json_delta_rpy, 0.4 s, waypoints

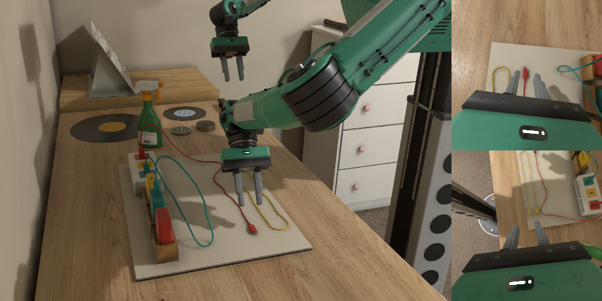R 420 -245 251, -7 57 -82, 99 13 1, 34. L 453 195 76, -2 64 -77, 100 3 0, 31. Base. Camera 639 1071 591, -13 -91 -40, -99 14 0

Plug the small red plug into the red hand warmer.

{"right": {"position": {"x": -0.1, "y": 0.0, "z": 0.1}}, "left": {"position": {"x": -1.5, "y": 15.9, "z": -50.3}, "rotation": {"roll": 0.9, "pitch": 0.1, "yaw": -0.7}}}
